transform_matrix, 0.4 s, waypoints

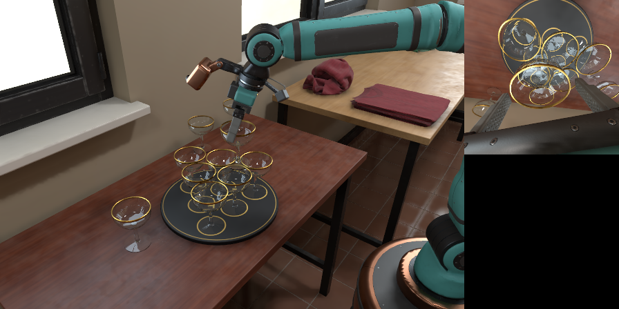R 542 452 999, 24 18 -95, -61 80 0, 110. Camera -98 1020 1428, 65 -56 -52, -66 -75 -1
matrix: -0.759 -0.605 0.238 0.542 -0.577 0.796 0.182 0.452 -0.300 0.000 -0.954 0.999; gripper: 0.110

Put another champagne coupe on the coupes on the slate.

matrix: -0.760 -0.605 0.238 0.560 -0.578 0.796 0.180 0.503 -0.298 0.000 -0.954 1.039
